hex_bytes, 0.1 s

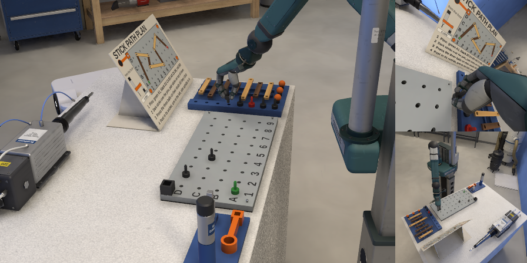R 72 771 1615, 0 100 1, -72 -1 69, 13, tips 16 33 123, 24 60 125, 6 61 125. Base. Camera 1774, -2 49 87, 100 4 0

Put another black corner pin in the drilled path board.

8E97518007F57FC7A3FFF800800800800800800800800800800800800
